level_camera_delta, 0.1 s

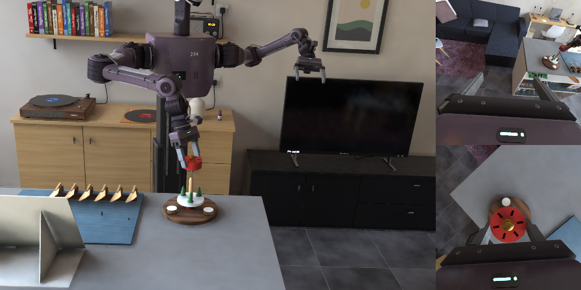R -61 649 1512, 29 93 -21, -57 0 -82, 71. L 447 435 2032, -1 53 -85, -100 -5 -2, 110. Base. Camera 855, 2 36 93, 100 -5 0

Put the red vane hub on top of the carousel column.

R501505500500500500490 L500500500 B500500500
